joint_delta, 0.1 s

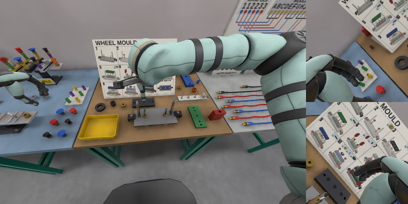R joints 111 45 -75 116 101 -104 125, 472 0 1017, 0 2 -100, 100 9 0, 67, tips 13 0 105, 20 79 106, 5 79 105. L joints 104 112 -76 132 109 -77 71, 436 332 1053, 0 0 -100, -100 0 0, 30, tips 13 -18 105, 20 -60 105, 6 -61 106. Torso joints 189. Base. Head -6 39. Camera 178 -7 1303, 64 -8 -76, -10 -99 2

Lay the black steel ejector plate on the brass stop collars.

R486484503438482513453501t500499500i500500500m500501500 L500499500499500500500501t500500500i500501500m500500500 B500500500 E501500
